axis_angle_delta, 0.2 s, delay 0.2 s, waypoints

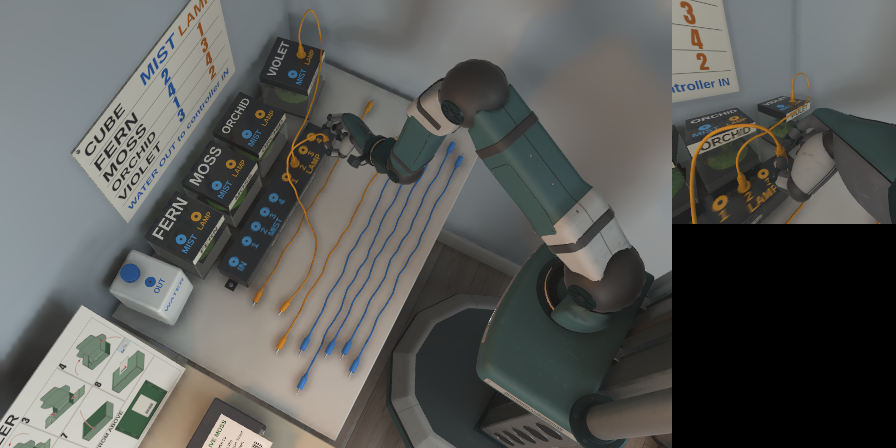R 645 -96 120, 62 35 -70, 60 -79 13, 2, tips 18 34 106, 20 57 108, 6 45 62. Base. Camera 253 469 1361, 19 -31 -93, -83 -56 2

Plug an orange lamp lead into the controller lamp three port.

position: 5.1 1.6 -4.1; rotation: 0.90 -0.28 -0.32 12.4; gripper: 0.0; thumb: 0.1 1.5 -0.9; index: 0.1 -1.4 -0.9; middle: 0.0 -0.1 0.1
base: 0.0 0.0 0.0
